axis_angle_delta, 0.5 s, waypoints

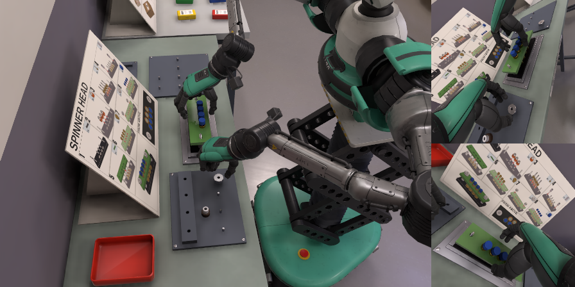R 472 1 79, -1 -3 -100, 100 0 -1, 58, tips 15 10 125, 24 83 125, 6 83 126, -10 43 56, -22 42 51. L 436 193 58, 2 1 -100, -77 64 0, 34, tips 15 -22 125, 24 -71 125, 7 -71 125, -10 -40 66, -21 -40 59. Base. Camera 522 783 808, -9 -67 -74, -99 11 2

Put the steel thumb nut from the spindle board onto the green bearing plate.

right position: -1.5 -8.2 2.9; rotation: 0.05 0.03 1.00 16.9; gripper: 6.3; thumb: 0.0 -0.2 0.0; index: 0.0 0.2 0.0; middle: 0.0 0.4 0.0; ring: 0.0 -0.3 0.7; little: 0.1 -0.3 0.7
left position: 0.0 0.0 0.0; gripper: 3.5; thumb: 0.0 0.0 0.0; index: 0.0 0.0 0.0; middle: 0.0 0.0 0.0; ring: 0.0 0.0 0.0; little: -0.1 0.0 0.0
base: 0.0 0.0 0.0
